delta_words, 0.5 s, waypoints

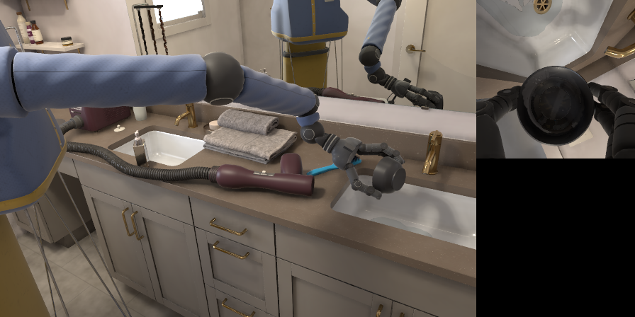R 397 614 1005, 76 42 -49, 65 -50 57, 102, tips 0 -64 176, 15 61 178, -15 61 178. Camera 709, -4 45 89, 100 9 0

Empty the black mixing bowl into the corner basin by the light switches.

R left 4 away 4 tipnear 3 tipright 3 close 15t500515500i500486500m500486500
